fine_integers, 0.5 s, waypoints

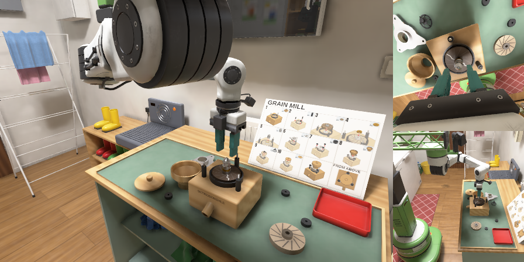R 666 96 211, 1 0 -100, -13 -99 0, 40. Camera 149 -194 516, 73 57 -38, 61 -79 -3
66587,9593,21114,-31312,1987,-109,3958

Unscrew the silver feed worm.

66642,9541,16372,-31340,2010,5,3958
